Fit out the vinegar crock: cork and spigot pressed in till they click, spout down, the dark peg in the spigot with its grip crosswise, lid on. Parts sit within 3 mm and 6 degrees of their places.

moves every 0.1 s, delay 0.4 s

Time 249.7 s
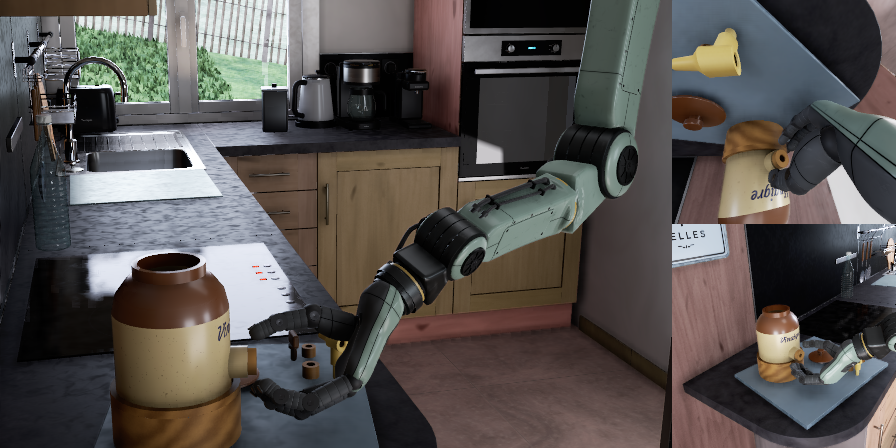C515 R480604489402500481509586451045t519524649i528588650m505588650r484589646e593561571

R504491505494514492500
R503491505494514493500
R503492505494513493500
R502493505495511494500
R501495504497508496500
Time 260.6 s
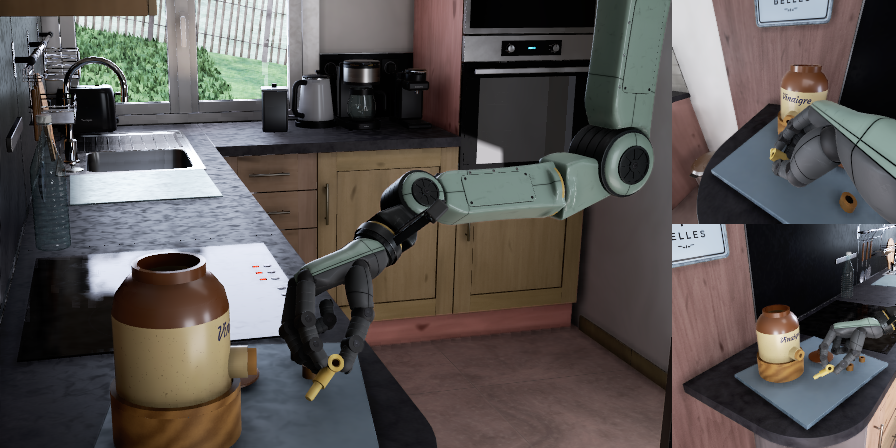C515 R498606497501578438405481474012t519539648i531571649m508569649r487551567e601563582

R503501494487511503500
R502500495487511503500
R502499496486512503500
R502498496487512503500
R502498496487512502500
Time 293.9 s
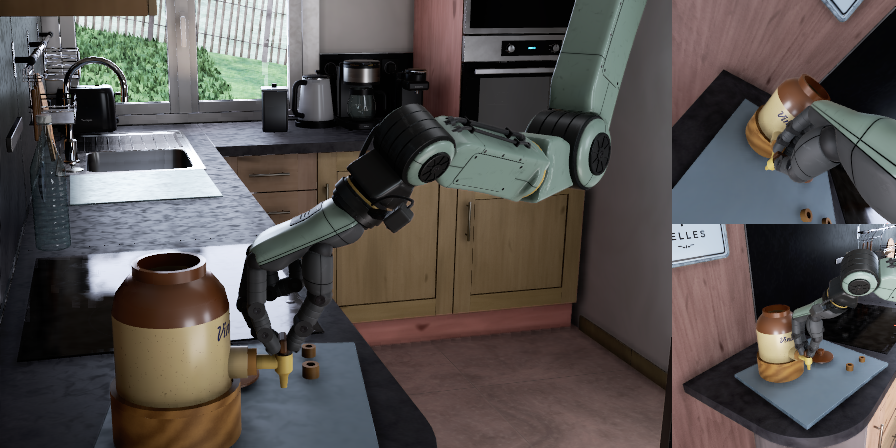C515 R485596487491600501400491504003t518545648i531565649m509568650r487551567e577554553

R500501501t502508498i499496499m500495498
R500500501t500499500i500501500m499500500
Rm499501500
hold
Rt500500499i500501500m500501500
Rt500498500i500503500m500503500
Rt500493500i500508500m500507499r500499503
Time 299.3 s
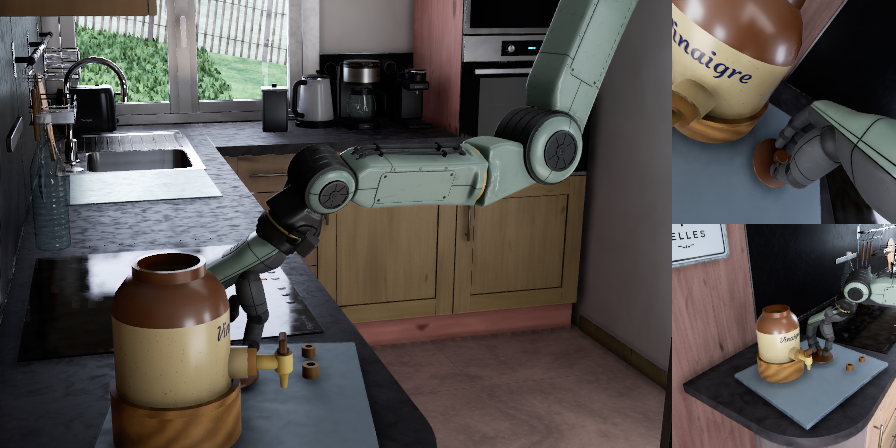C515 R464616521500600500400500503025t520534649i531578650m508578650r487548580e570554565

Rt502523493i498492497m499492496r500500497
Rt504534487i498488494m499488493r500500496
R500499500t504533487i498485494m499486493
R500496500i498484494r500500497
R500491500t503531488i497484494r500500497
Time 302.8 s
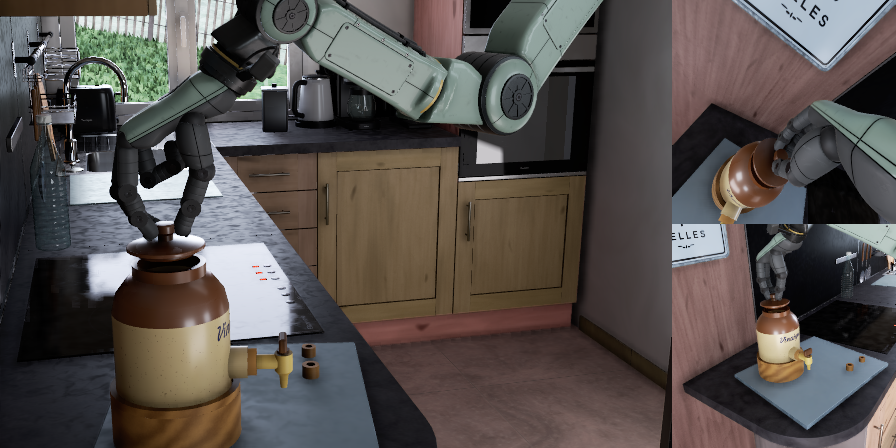C515 R453562485500600500400500493013t520540648i530572650m508571649r487551567e548533541

R502507501
R501507500500500501500
R500506500
R500504500
hold
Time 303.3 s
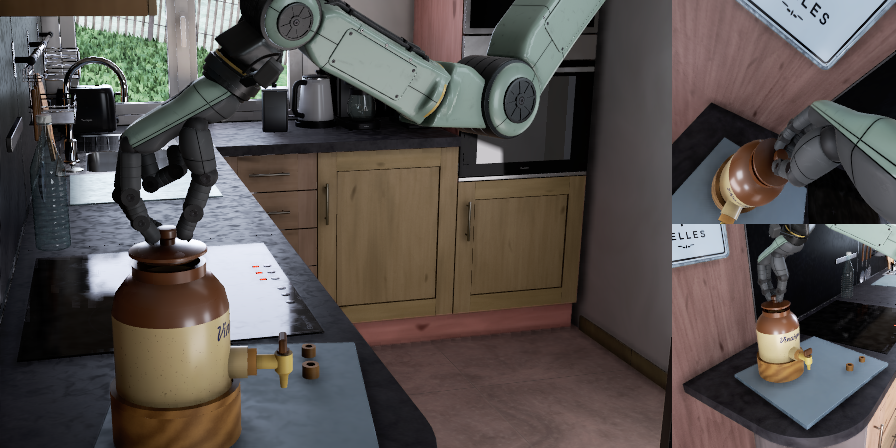C515 R454564486499600500400499493013t520539648i530572650m508571649r487551567e549535542

hold
hold
Rt501516495i499491497m500493497
R500500501t500501500i500499500m500499500
R500499501t500499500i500501500m500501500
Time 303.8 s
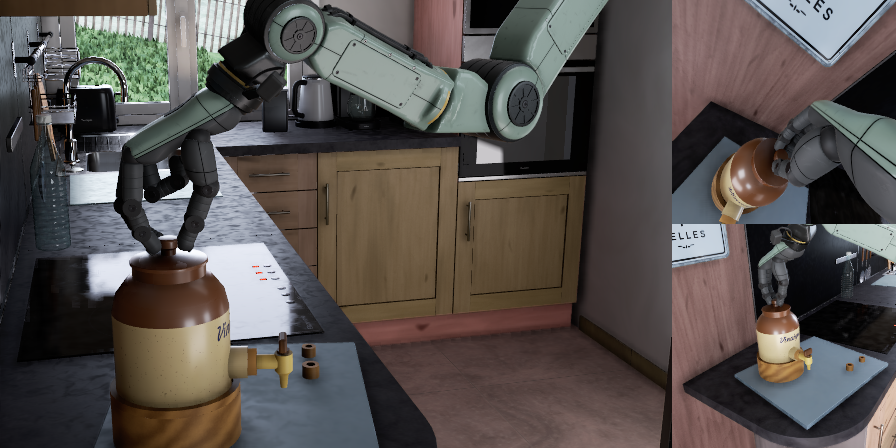C515 R454566486498600500400498493013t520539648i530572650m508571649r487551567e550536542

hold
R500500500t500500499i499501500m500501500
hold
Rt500496500i500505500m500505500r500500501
Rt500492500i500509499m500511499r500498506
Rt500490500i500511499m500513499
Rt500494500i500507500m500508500r500499506
Rm500502501r500499507
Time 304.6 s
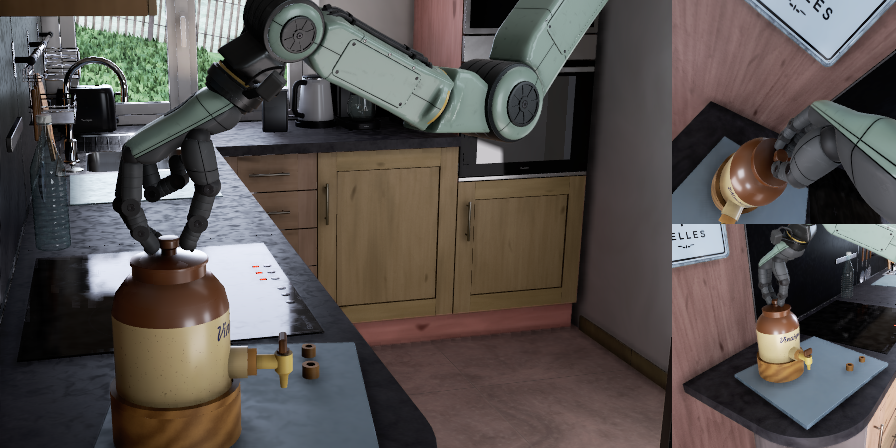C515 R454566486498600500400498493018t520537648i530574650m508573650r487551567e550536542

Rt500498501i501502501m500501501r500499506
R500499500t500495500i500505500m500504500
R500498500t500492500i500508500m500508500r500500502
R501495500t500489500i500510500m500510500
R503491500t500489500i500510500m500511500
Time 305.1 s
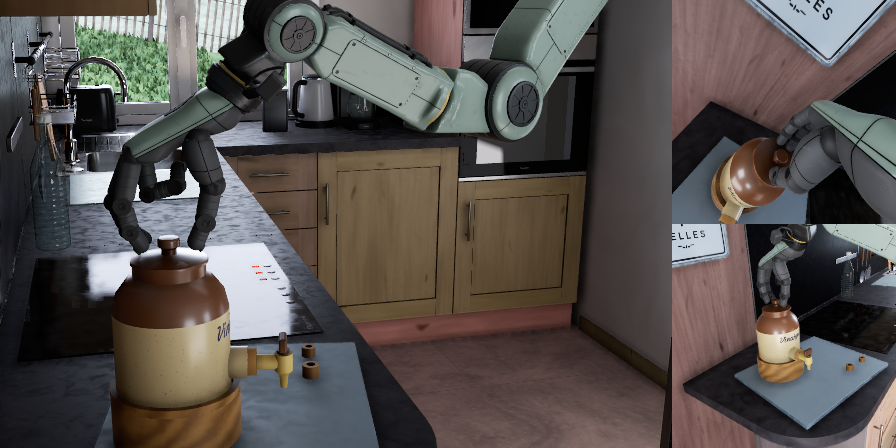C515 R454566486498600500400498493040t519527648i530586650m508586650r487549575e550536542

R508487500t500490500i500510500m500510500
R514485501i500506500
R522485502
R527485502
R528488501
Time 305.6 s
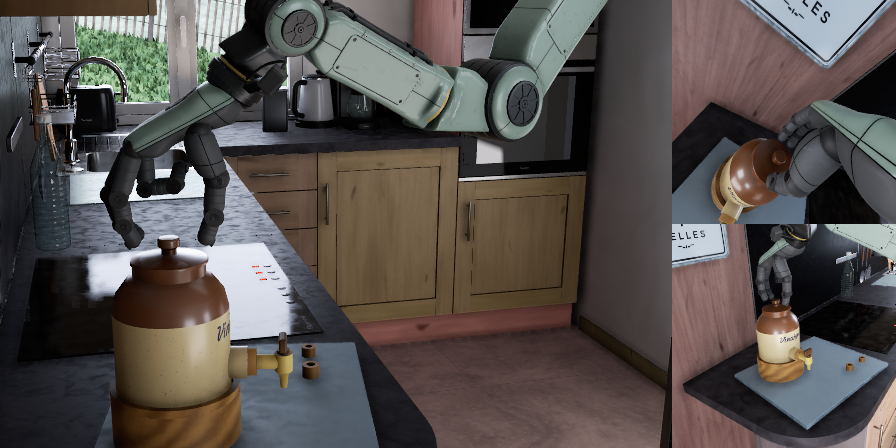C515 R455564486498600500400498493062t519516649i531597650m508597650r487548580e550536542

R524491501
R517495501
R510497500
R504499500
hold
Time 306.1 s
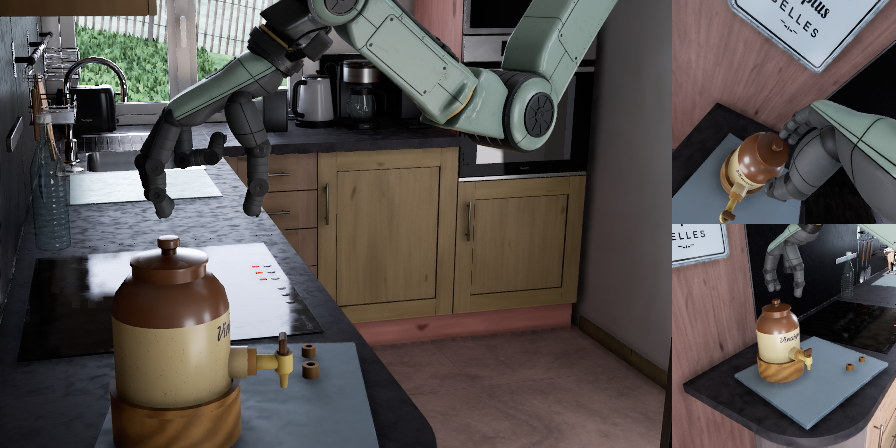C515 R466556487498600499400498493074t519510648i531603650m508603650r487548580e556540543

hold
hold
hold
hold
hold
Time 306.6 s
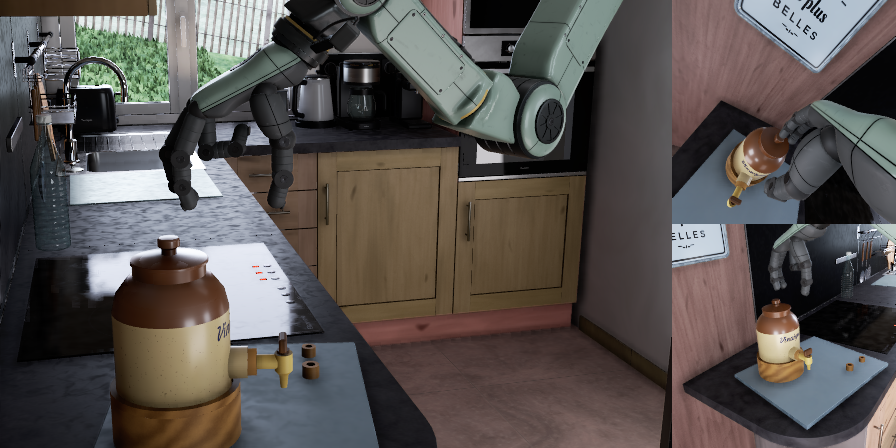C515 R472554487498600500400498493074t519510648i531603650m508603650r487548580e558541543

hold
hold
hold
hold
hold
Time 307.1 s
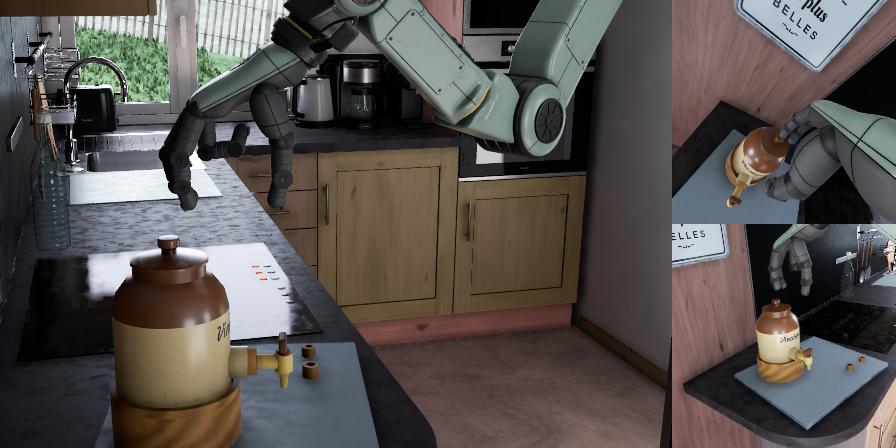C515 R472554487498600500400498493074t519510648i531603650m508603650r487548580e558541543

done
